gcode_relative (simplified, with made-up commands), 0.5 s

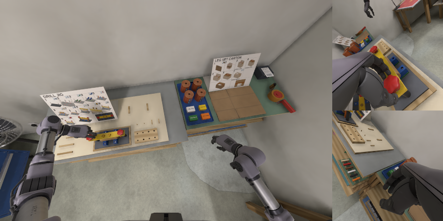R 310 -320 188, 0 0 -100, 82 57 0, 22, tips 15 29 124, 22 66 126, 5 65 125, -11 40 66, -27 38 60. L 369 530 150, 0 0 -100, -5 100 0, 46, tips 16 -16 124, 23 -77 125, 5 -77 125, -11 -40 65, -27 -38 59. Base. Head 0 66. Camera 220 0 928, 41 0 -91, 0 -100 0

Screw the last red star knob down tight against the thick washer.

T1 G91 G1 X0.0 Y0.0 Z0.0 A0.0 B0.0 C0.0 S21.4
T2 G91 G1 X-2.9 Y1.0 Z19.0 A0.0 B0.0 C0.0 S47.7
T2 M100 (thumb) 0.1 2.1 0.0
T2 M100 (index) 0.3 -1.6 0.1
T2 M100 (middle) 0.0 -2.4 0.1
